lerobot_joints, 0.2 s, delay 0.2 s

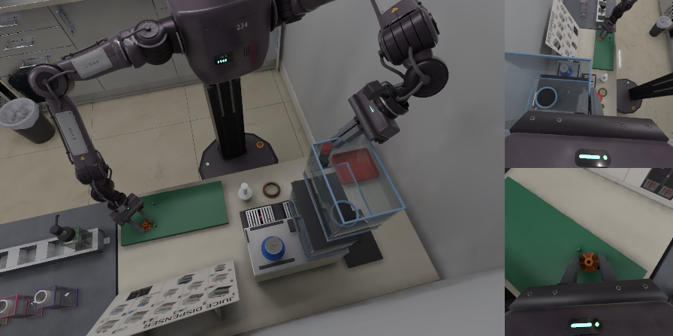R joints 76 89 -127 87 -8 18 -116, 405 -501 40, 48 28 -83, 51 -86 0, 36. L joints 132 21 -129 60 -50 77 -125, 600 84 526, -9 -61 -79, -99 16 0, 3. Torso joints 799. Base. Camera 856 -222 1068, -44 16 -88, 39 92 -2
{"right_j1.pos": 75.9, "right_j2.pos": 89.3, "right_j3.pos": -127.3, "right_j4.pos": 87.3, "right_j5.pos": -8.5, "right_j6.pos": 18.4, "right_j7.pos": -116.0, "right_grip.pos": 33, "left_j1.pos": 132.1, "left_j2.pos": 20.7, "left_j3.pos": -129.3, "left_j4.pos": 60.4, "left_j5.pos": -50.5, "left_j6.pos": 76.6, "left_j7.pos": -124.9, "left_grip.pos": 3, "t1.pos": 798.8, "forward.pos": 0.0, "left.pos": 0.0, "turn_left.pos": 0.0}

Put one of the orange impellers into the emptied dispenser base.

{"right_j1.pos": 80.8, "right_j2.pos": 96.4, "right_j3.pos": -118.4, "right_j4.pos": 96.7, "right_j5.pos": -23.0, "right_j6.pos": 13.9, "right_j7.pos": -118.3, "right_grip.pos": 22, "left_j1.pos": 132.2, "left_j2.pos": 21.2, "left_j3.pos": -128.9, "left_j4.pos": 60.9, "left_j5.pos": -50.4, "left_j6.pos": 75.8, "left_j7.pos": -125.0, "left_grip.pos": 0, "t1.pos": 799.0, "forward.pos": 0.0, "left.pos": 0.0, "turn_left.pos": 0.0}
